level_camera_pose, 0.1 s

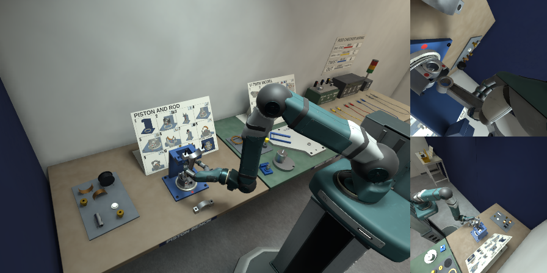R 14 688 702, -57 3 82, -82 -1 -57, 24, tips 15 27 124, 24 66 125, 7 67 125. Base. Camera 856, 6 61 79, 99 -10 0
R503672425443503582418499443024t500500500i500500500m500500500 B500500500

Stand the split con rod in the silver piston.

R503674426443501582418499443009t501530488i498484495m499485494
